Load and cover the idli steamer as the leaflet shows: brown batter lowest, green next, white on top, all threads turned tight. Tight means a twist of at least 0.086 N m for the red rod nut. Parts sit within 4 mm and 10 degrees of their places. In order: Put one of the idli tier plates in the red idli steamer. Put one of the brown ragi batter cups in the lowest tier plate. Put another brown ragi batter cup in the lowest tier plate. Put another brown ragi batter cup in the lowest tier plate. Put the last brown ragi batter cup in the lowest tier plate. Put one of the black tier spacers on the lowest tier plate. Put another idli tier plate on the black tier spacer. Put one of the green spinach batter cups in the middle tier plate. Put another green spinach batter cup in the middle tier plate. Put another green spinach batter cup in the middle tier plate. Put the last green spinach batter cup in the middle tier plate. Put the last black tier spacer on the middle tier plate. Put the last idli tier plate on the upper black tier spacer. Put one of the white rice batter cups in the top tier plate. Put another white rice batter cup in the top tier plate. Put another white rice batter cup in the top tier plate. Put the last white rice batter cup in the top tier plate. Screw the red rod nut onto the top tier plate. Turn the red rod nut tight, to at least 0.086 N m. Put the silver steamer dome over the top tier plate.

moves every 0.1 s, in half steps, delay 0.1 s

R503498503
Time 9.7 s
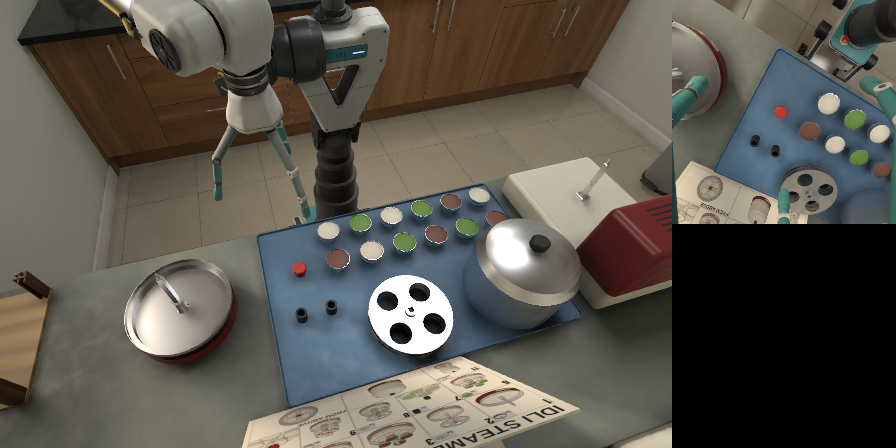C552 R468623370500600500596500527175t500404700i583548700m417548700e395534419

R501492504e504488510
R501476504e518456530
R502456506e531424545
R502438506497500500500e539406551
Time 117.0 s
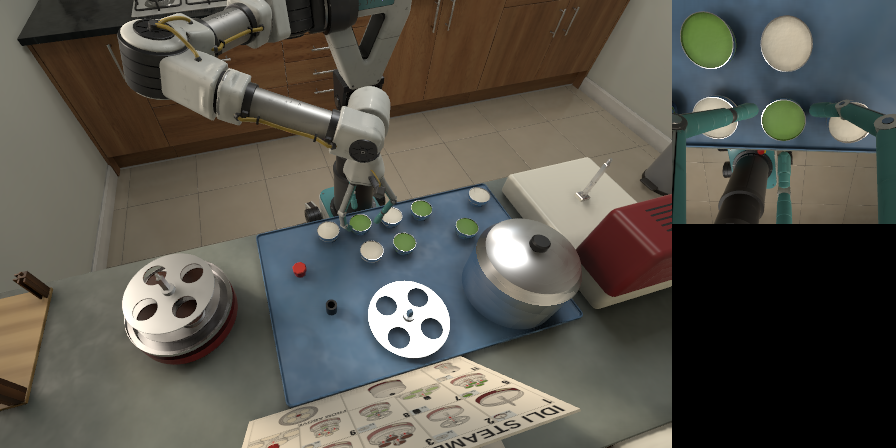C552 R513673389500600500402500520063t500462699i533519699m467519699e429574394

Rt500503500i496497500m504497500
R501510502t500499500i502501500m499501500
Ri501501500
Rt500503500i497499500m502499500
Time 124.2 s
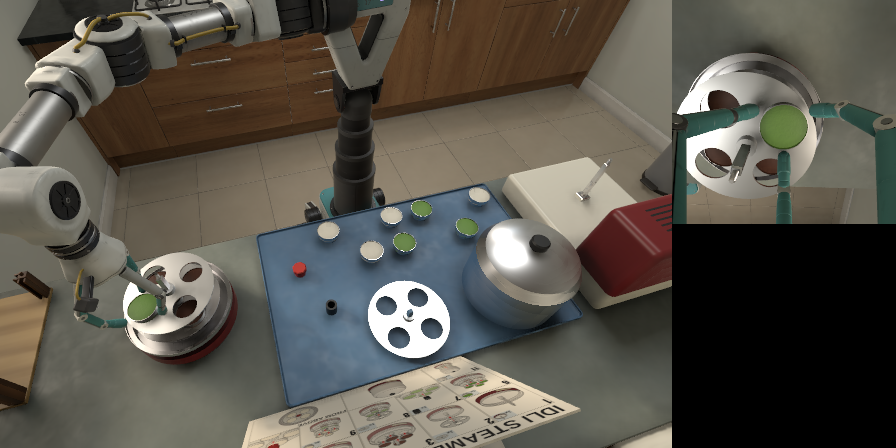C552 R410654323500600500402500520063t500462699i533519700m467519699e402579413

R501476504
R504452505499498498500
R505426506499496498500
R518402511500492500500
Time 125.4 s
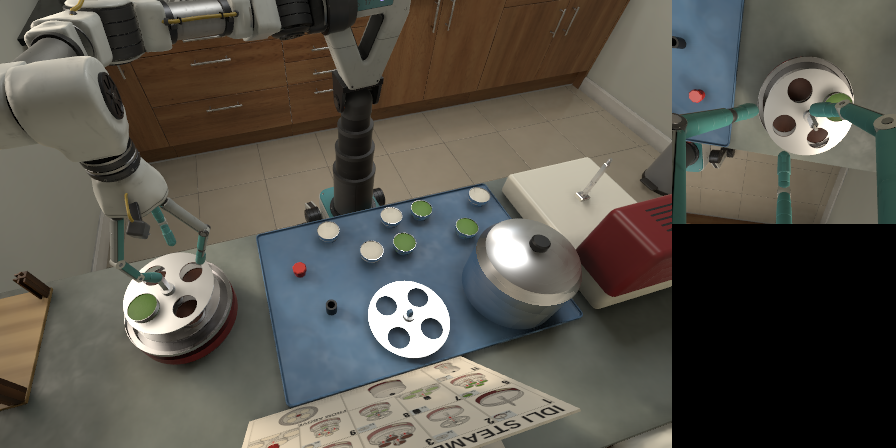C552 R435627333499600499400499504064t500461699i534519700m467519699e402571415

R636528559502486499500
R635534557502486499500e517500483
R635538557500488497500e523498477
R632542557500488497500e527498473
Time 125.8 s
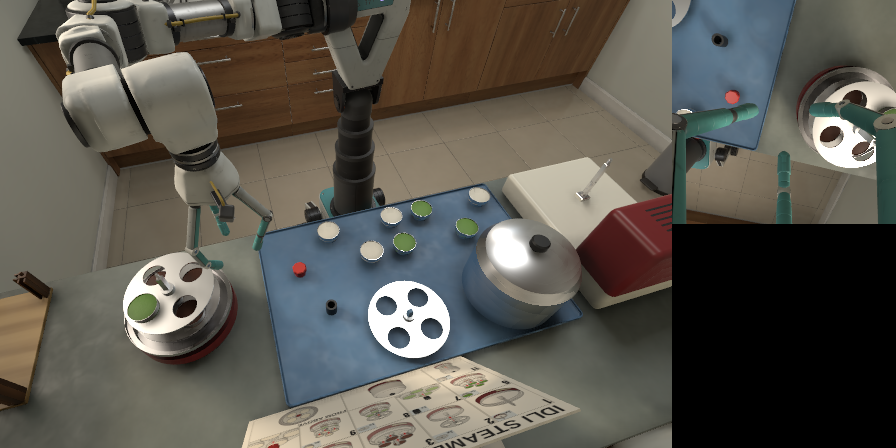C552 R457632341499600500400499496064t500461699i534519700m467519699e404571413

R631544558500488497500e533494471
R632544557502488499500e539496466
R632544557502488499500e548494461
R632544557502488499500
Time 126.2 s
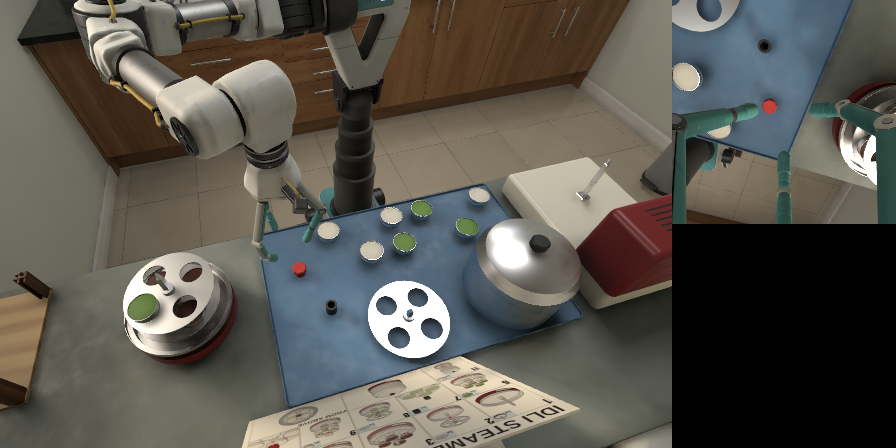C552 R477639350499600500401499490064t500461699i534519700m467519699e409570408

R632544557499488498500
R632546557499488498500
R632546557499488498500
R632546557502488499500e581498453
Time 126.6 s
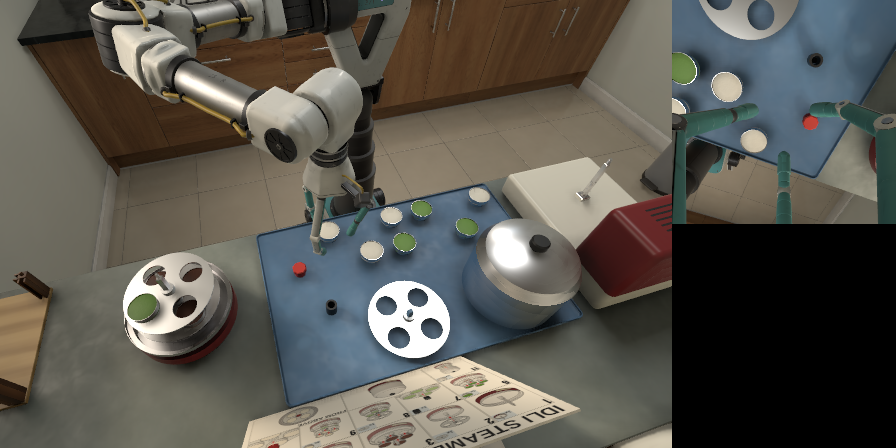C552 R498646358499600500401499483064t500461699i534519700m467519699e419568401

R629548557502488499500
R629550557502486499500
R628554555499486498500
R623554552499486498500
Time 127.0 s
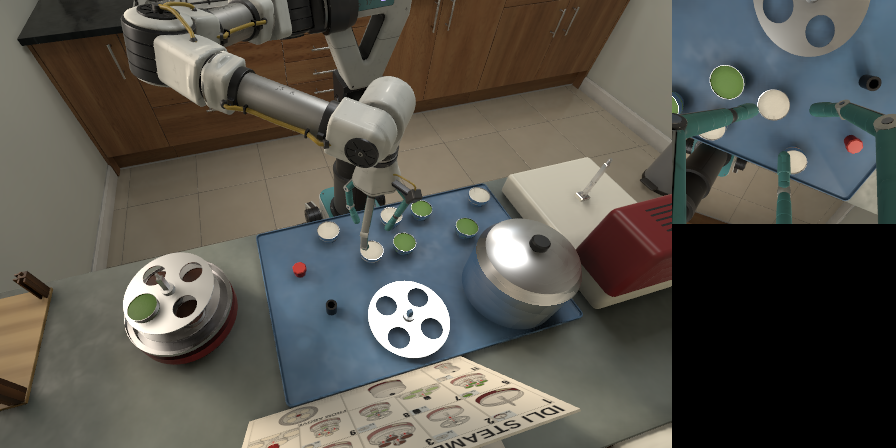C552 R519654367499600500403499476064t500461699i534519700m467519699e433568393

R609556548499488498500
R588552540500490497500e575516477
R560544530
R536532517
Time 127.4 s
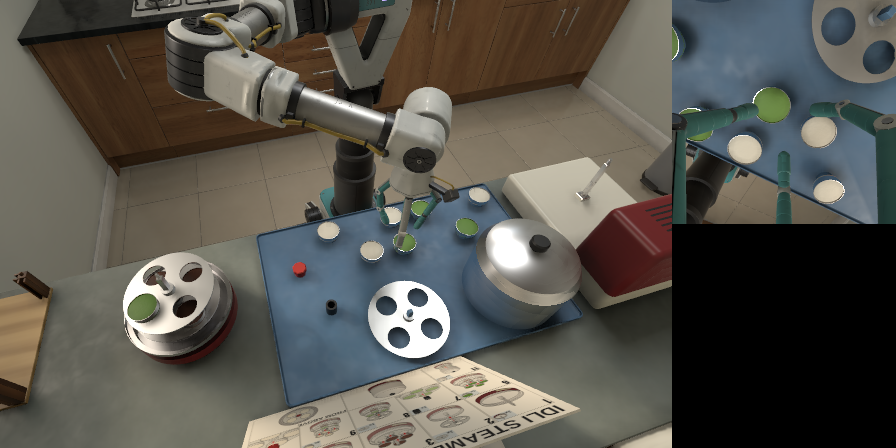C552 R536663373500600500405500470064t500461699i534519700m467519699e449571387

R518518508499498498500
hold
R503500503500498500500
hold
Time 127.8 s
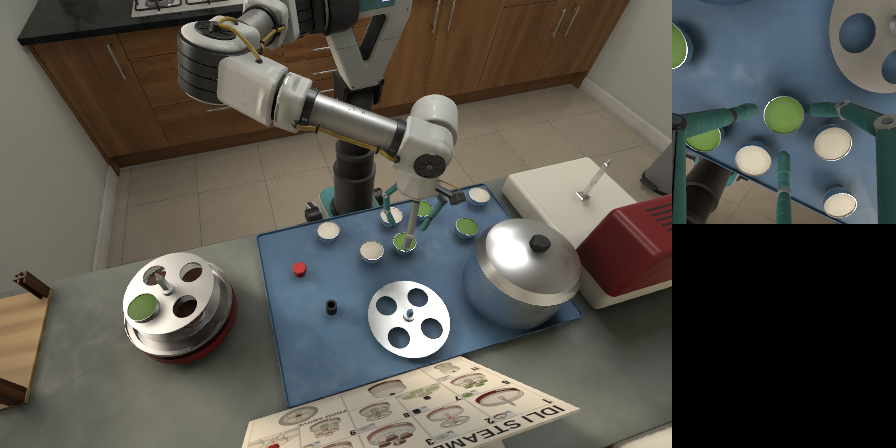C552 R539667374500600500405500469064t500461699i534519700m467519699e453572386

hold
hold
R500508503
R500520503
R500536503
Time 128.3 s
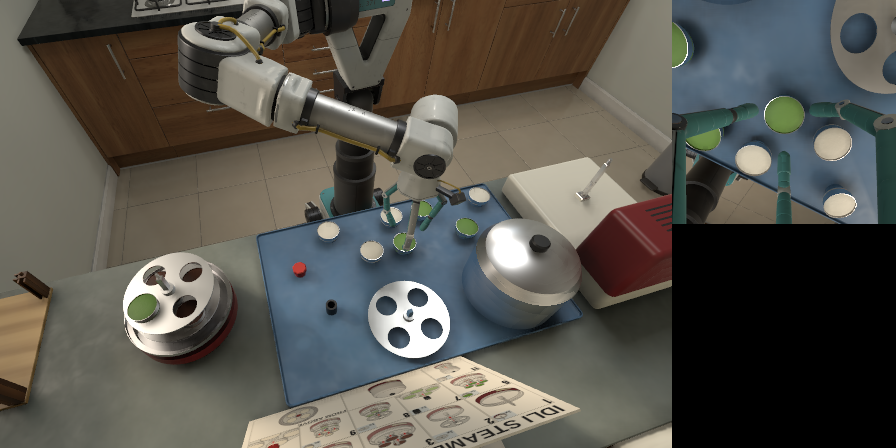C552 R539667375500600500405500468064t500461699i534519700m467519699e453572386

R501548502t500502500i498499500m501499500
R501548502t500504500i494497499m505497499
R500538503t500501500i499499500m501499500
R500524503
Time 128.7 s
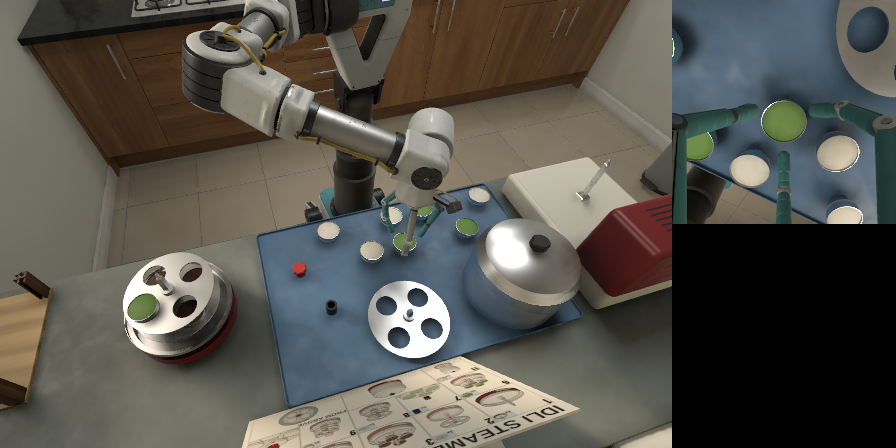C552 R539674374500600500405500468060t500463699i531518700m468518699e454575385

hold
hold
Rt500502500i497499500m502499500
Rt500504500i495498500m504498500
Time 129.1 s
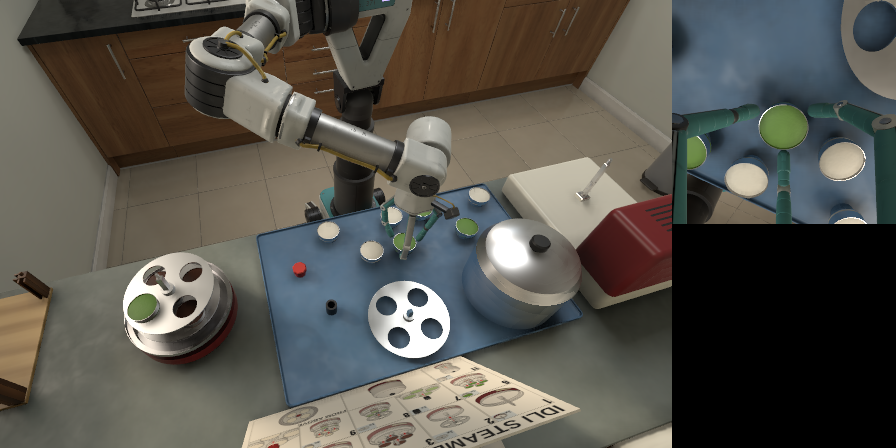C552 R538677374500600500405500468061t500463699i532518700m468518699e455577385

Rt500504500m504498500
Rt500504500i495497500m504498500
Rt500504500i495497500m504498500
Rt500499500i500499500m504498500
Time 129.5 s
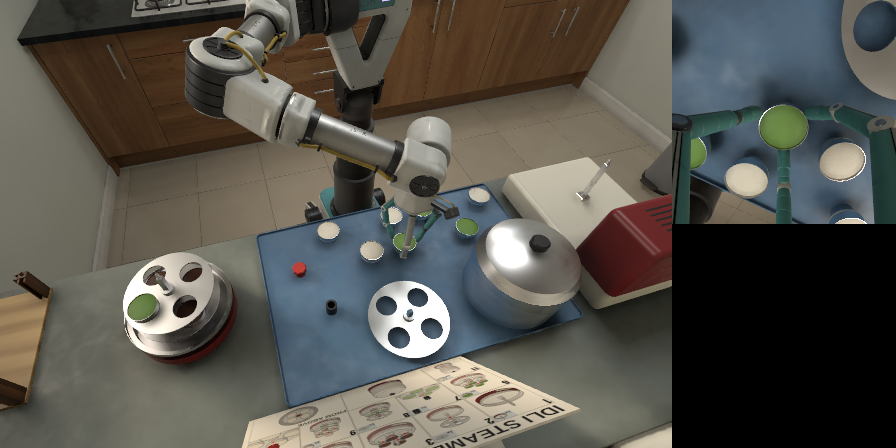C552 R539677374500600500405500468051t500467699i527516700m472516699e455577385

Rt500502499i496497498m504498499
Rt500507499i490494497m509495498
Rt500509498i488494497m510495497
Rm510495497
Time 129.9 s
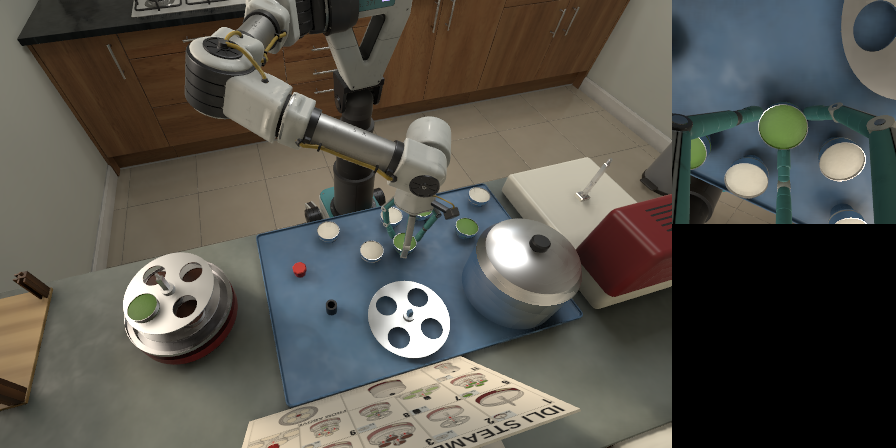C552 R538677374500600500405500468049t500468699i526515699m474515699e455577384

Rm510494497
Rt500507499
hold
hold
R503484503
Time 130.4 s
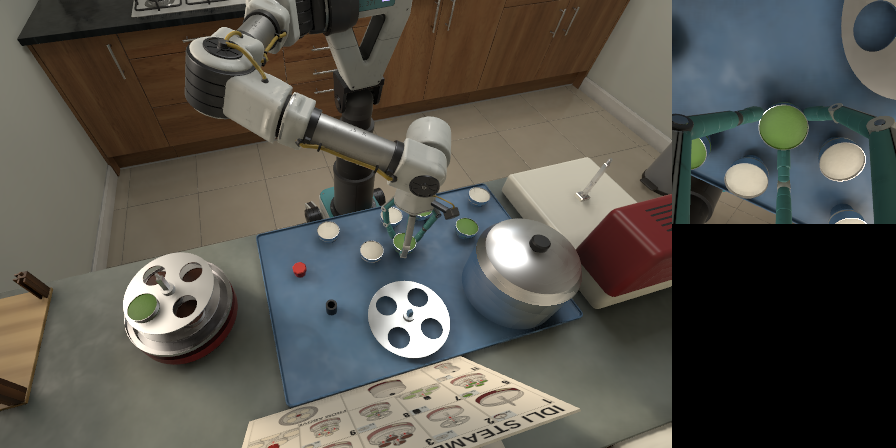C552 R538677374500600500405500468049t500468699i526515699m474515699e455577384

R500470503
R492446499
R475428495
R447416488
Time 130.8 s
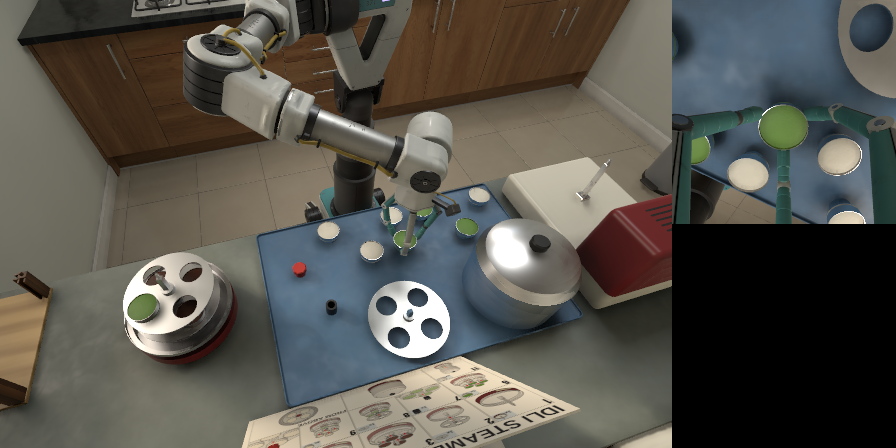C552 R538674374500600500405500468049t500468699i526515699m474515699e454575385

R419414480
R397420476e397474537
R384426474e388478545
R377432472e389486549
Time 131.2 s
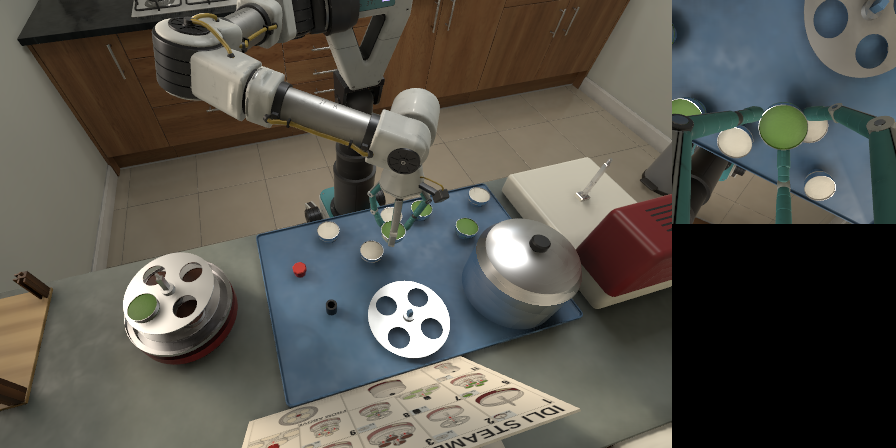C552 R528661371500600500405500468049t500468699i526515699m474515699e442571389

R374436472e390494554
R376440471
R374442469
R373444470
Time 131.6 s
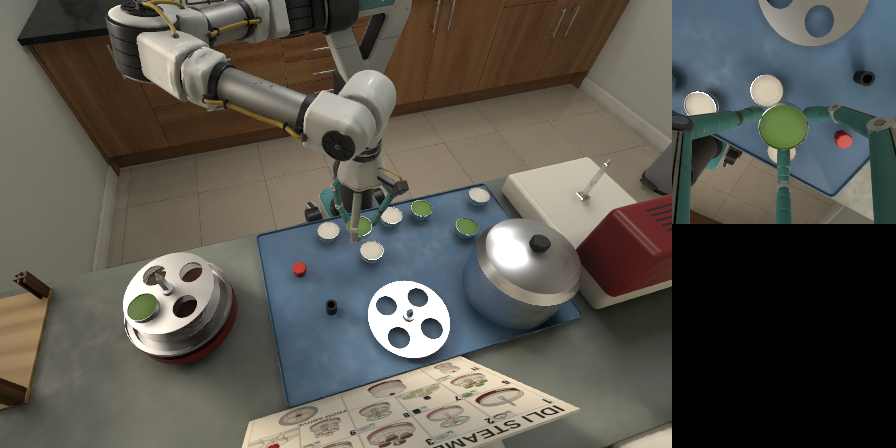C552 R508651366501600500405501468049t500468699i526515699m474515699e424569397

R372444469
R370446470i490493498m510495498
R372446469e428510560
R372448469
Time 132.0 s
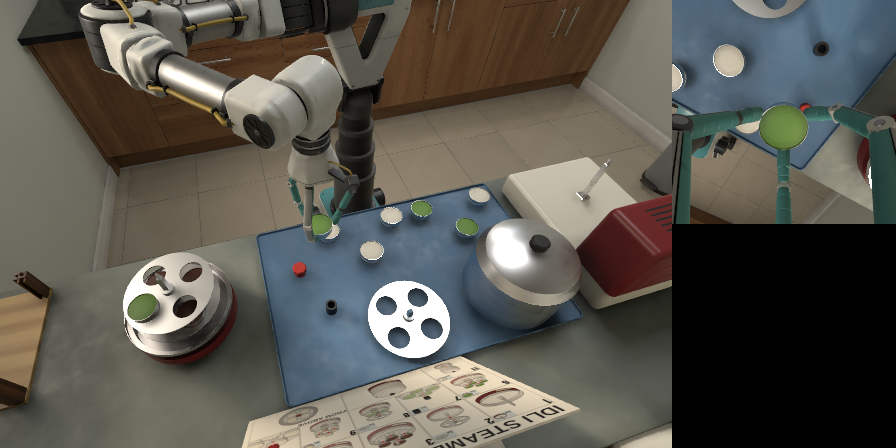C552 R487642361501600500405501468049t500468699i526515699m474515699e410571406

R373448470
R371448472
R370448470
R370450470
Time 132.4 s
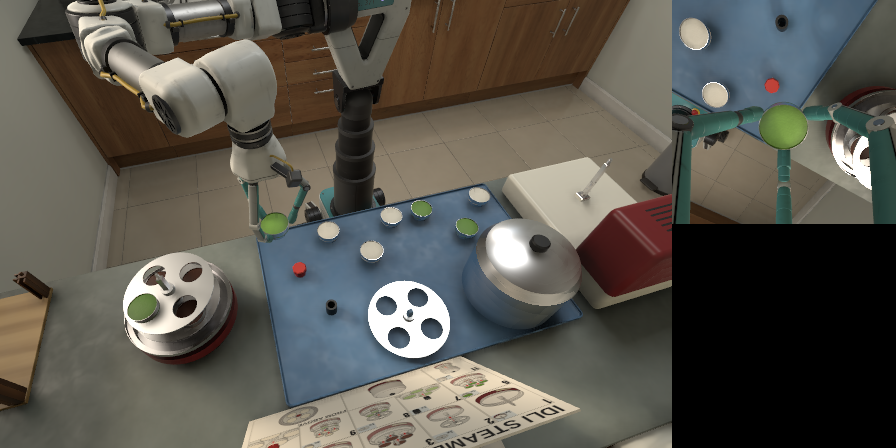C552 R467634356501600500405501468049t500468699i526515700m474515699e401573415

R369454469
R369460469
R366466468
R366478468
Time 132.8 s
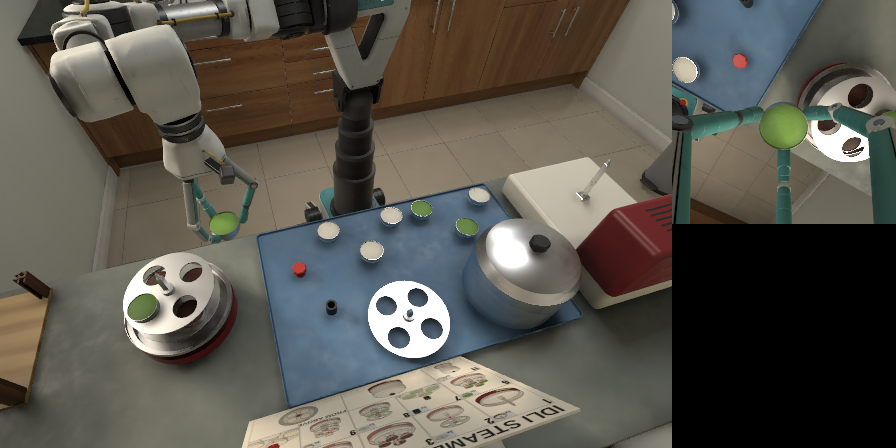C552 R446628350501600500405501468049t500468699i526515700m474515699e395575421

R365492470e483508523
R370516470
R377540472
R401572478
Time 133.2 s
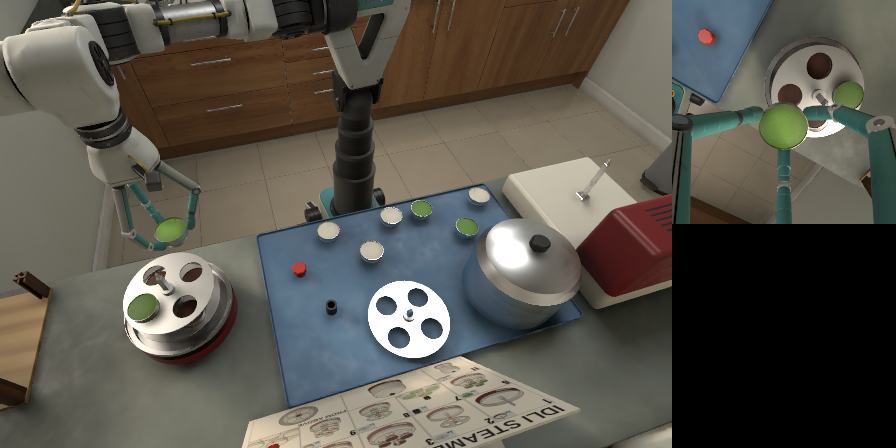C552 R424626345501600500405501468049t500468699i526515700m474515699e392577425

R425592484
R455594491
R476586497
R493570501
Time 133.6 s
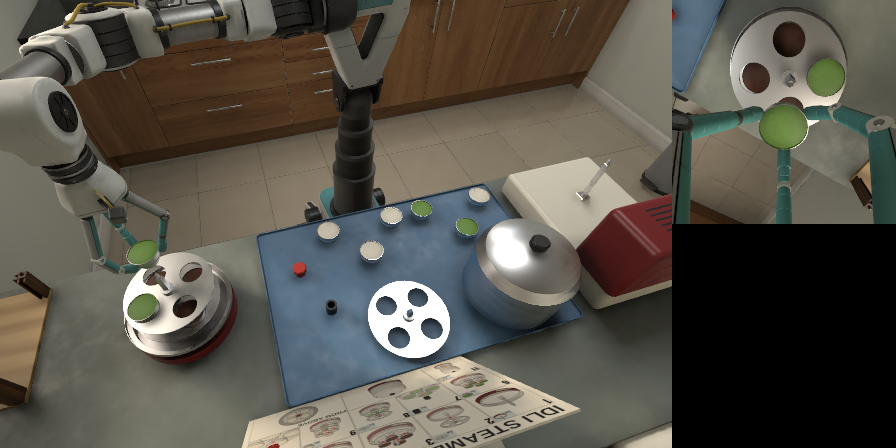C552 R410639341500600501405501468049t500468699i526515700m474515699e390581427

R500560503
R501548504
R501540504
R501526504
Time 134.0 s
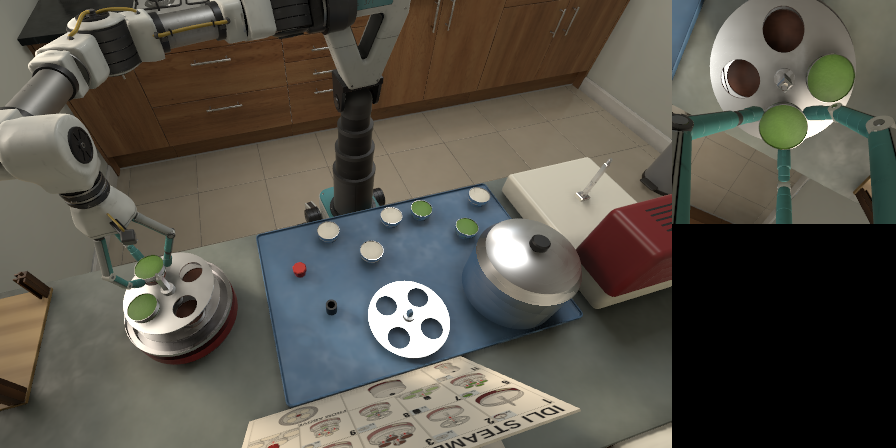C552 R409650341500600500405500468049t500468699i526515700m474515699e389584428

hold
hold
hold
Ri489494497m509494497
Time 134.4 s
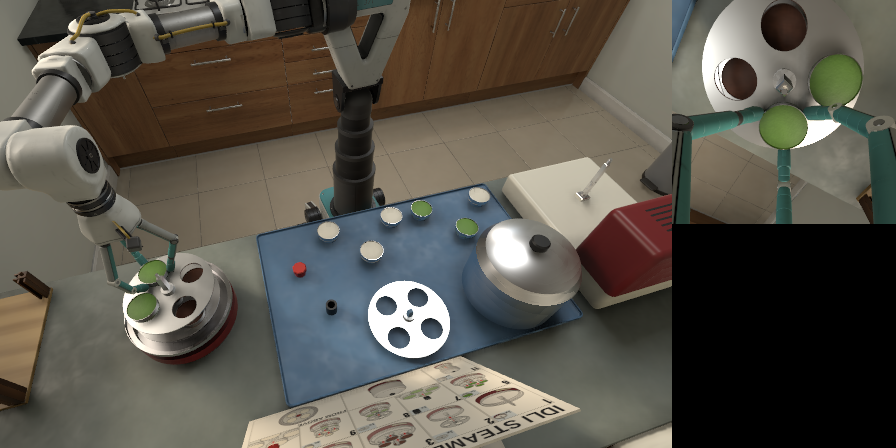C552 R409653341500600500405500468049t500469699i526515700m474515699e389584429

hold
Rt500506499i492496498m507495498
Rt500502500i497498500m503499500
Rt500499500i501500500m500501500
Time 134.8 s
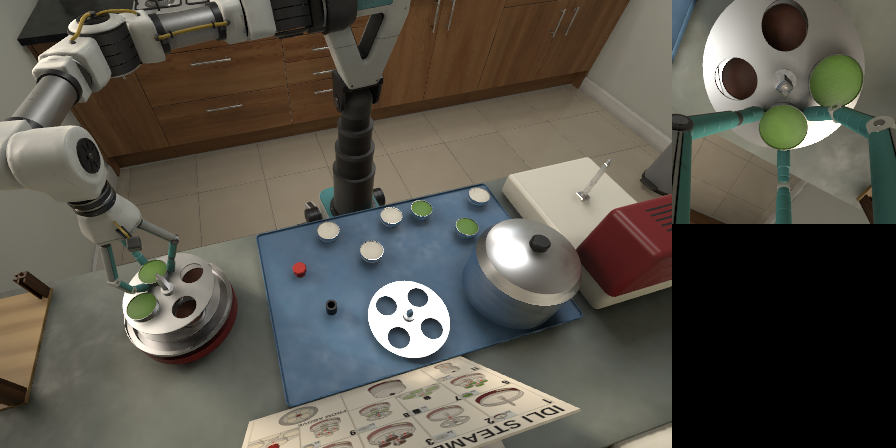C552 R409654341500600500405500468049t500468699i526515700m474515699e389584429

Rt500499500i502500500m499501500
Rt500498500i502500500m499501500
Rt500497500i502501500m498501500
Rt500495500i505503500m495503500
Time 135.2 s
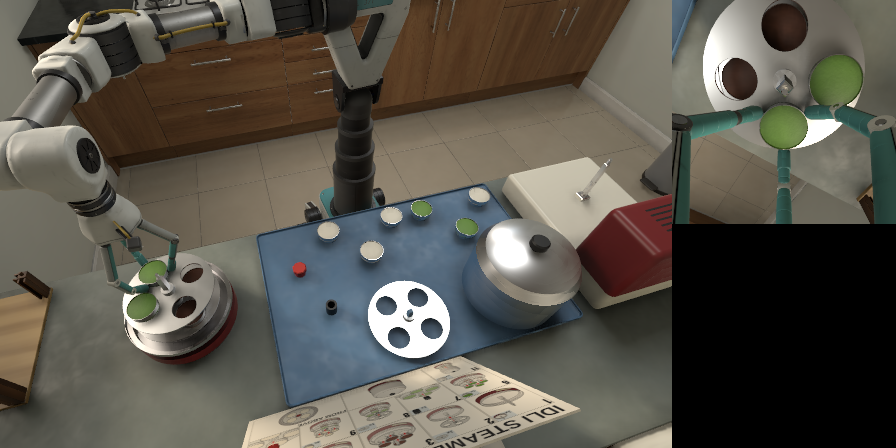C552 R409654341500600500405500468053t500467699i528516700m472516699e389584429

hold
hold
hold
R501494504
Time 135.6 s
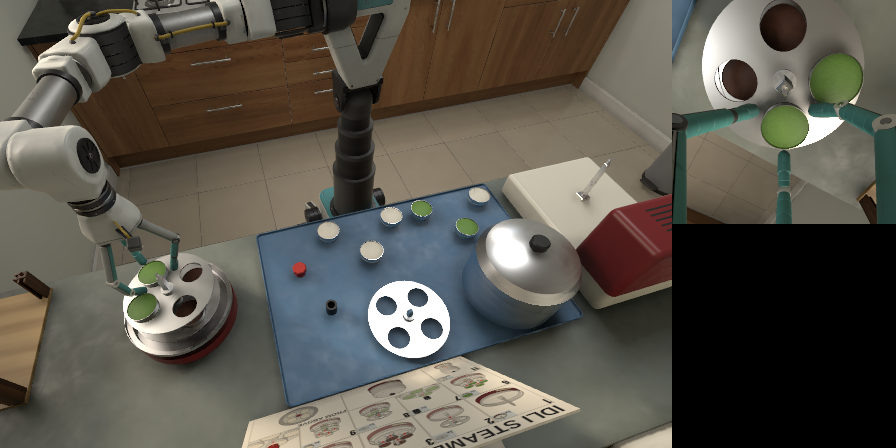C552 R409654341500600500405500468063t500462699i533519700m468519699e389584429

R501484504
R501470504
R503444503
R507420505500496500500
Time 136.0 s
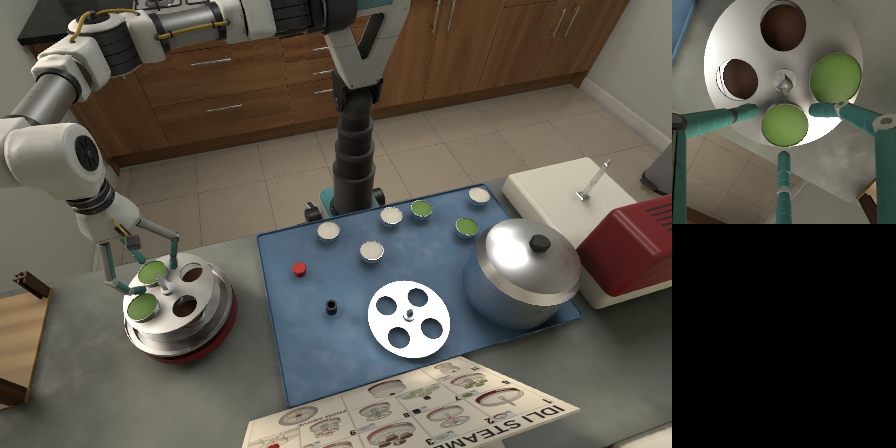C552 R409652341500600500405500468063t500462699i533519700m467519699e389584429

R522396510500492500500
R540384518500488500500t500499500m499500500
R567390531500486500500e511472491
R592408542500484500500e508474493
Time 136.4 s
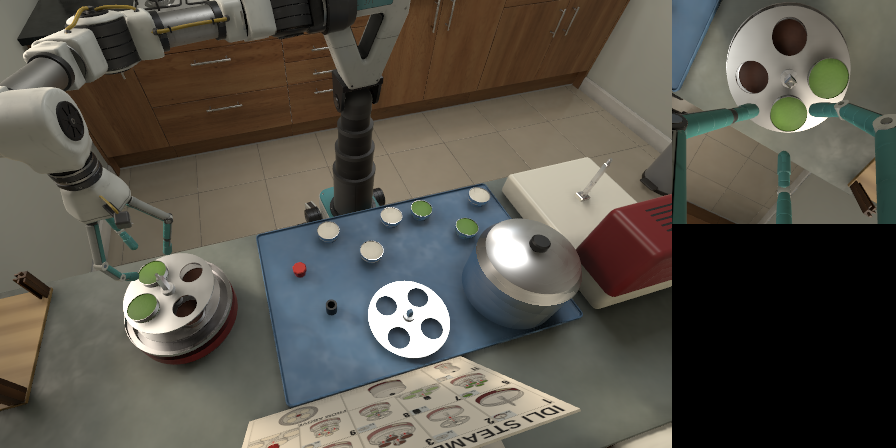C552 R412638342500600500406500465063t500462699i533519700m467519699e390582428

R610436550500484500500
R623460555501484502500
R628484558501486502500
R632500560502486499500
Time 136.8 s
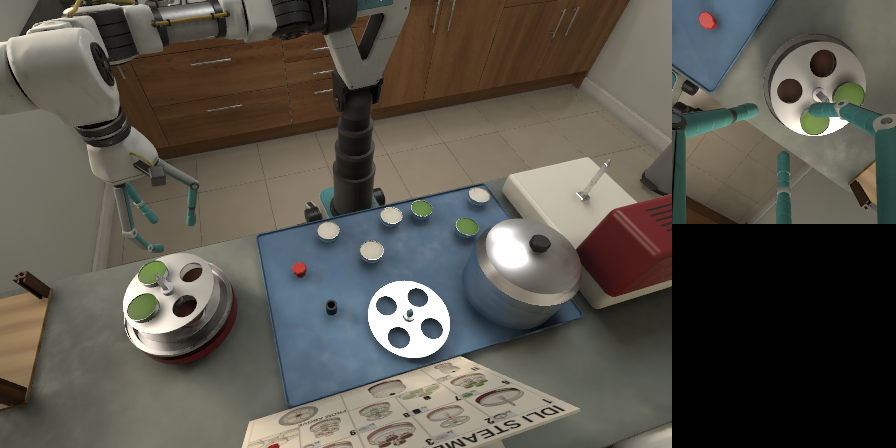C552 R427627348500600499410500457064t500461699i533519700m467519699e391578427

R634514558502488499500
R631522558502488499500
R629530557502488499500e520488474
R629534557502488499500e523484472
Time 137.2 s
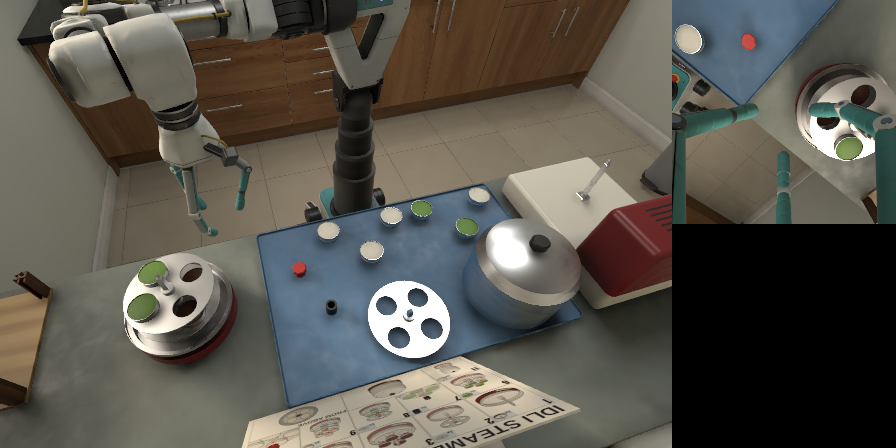C552 R448628357499600499413499451064t500461699i533519700m467519699e393577424

R629536557500488497500e528484468
R628538558500490497500e532484464
R628538558500490497500e541480459
R628538558502490499500
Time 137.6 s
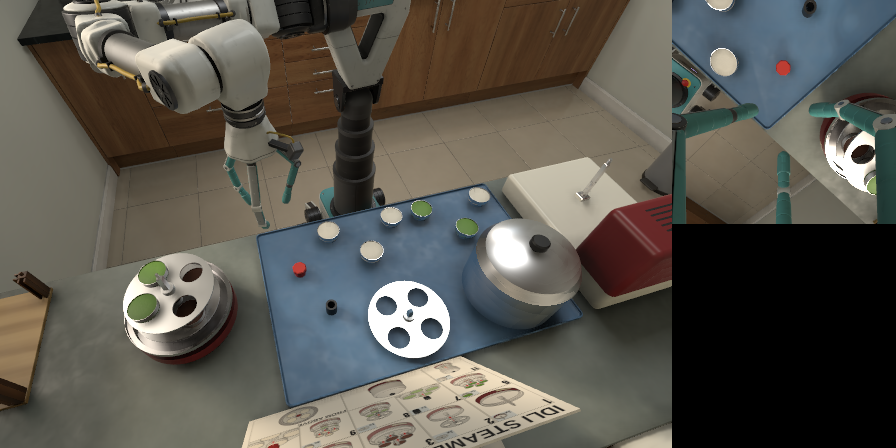C552 R468634365499600499416499445064t500461699i533519700m467519699e398574418

R629538557502488499500
R629538557502488499500
R628538558500490497500
R628538558499490498500e579482441
